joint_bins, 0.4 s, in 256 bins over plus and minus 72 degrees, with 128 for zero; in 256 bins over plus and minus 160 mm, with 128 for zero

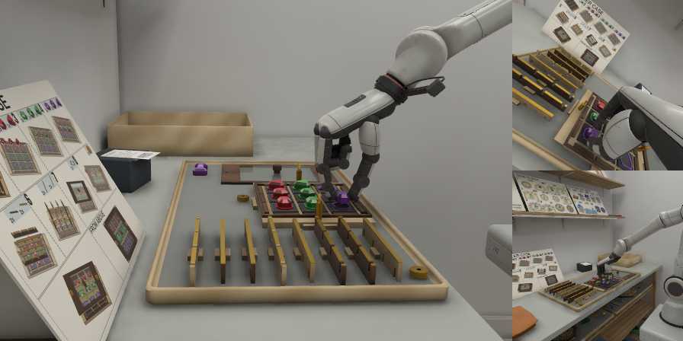R joints 4 -13 134 2 24 -17, 531 -1 64, 3 0 -100, 100 0 3, 9, tips 21 44 177, 23 85 178, 9 63 95, -14 59 84, -31 58 76. Torso joints 373. Base. Camera 765 954 332, -7 -97 -23, -100 7 2

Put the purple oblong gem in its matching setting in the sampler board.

127 131 125 119 132 138 0 128 128 128 128 128 128 128 128 128 128 128 128 128 128 128 128 128 128 128
